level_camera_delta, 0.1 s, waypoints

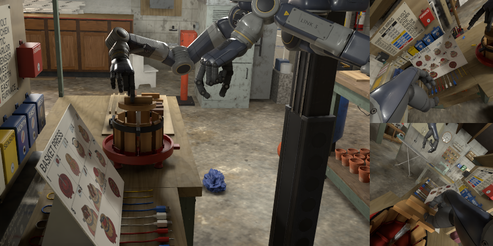R -170 382 1295, 10 96 -27, 22 -29 -93, 0, tips 23 41 124, 23 68 128, 5 41 64, -18 145 97, -38 123 85. L 84 270 992, 0 100 0, 96 0 27, 28, tips 15 -26 125, 24 -69 125, 6 -68 125, -9 -40 66, -21 -39 60. Base. Camera 621, 1 34 94, 100 -4 0

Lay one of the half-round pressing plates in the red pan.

R501505505500505500500t501518492i498483495m500500500r500499501l500500500 L499500501501500501501t500501500m500501500r500500500l501500500 B500500500
